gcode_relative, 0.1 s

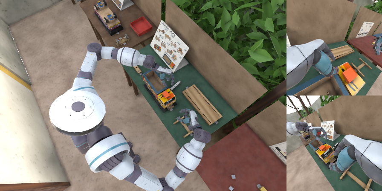R 569 -173 240, -39 66 -64, 86 50 0, 20, tips 21 29 153, 23 86 155, 9 54 93. L 664 102 211, -20 -63 -75, -95 30 0, 17, tips 22 -31 153, 23 -84 154, 9 -54 92. Base. Camera 197 -449 1574, 16 39 -91, 84 -54 -9

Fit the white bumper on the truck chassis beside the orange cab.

T2 G91 G1 X12.2 Y3.0 Z-4.1 A2.3 B-0.9 C-4.1 S18.2
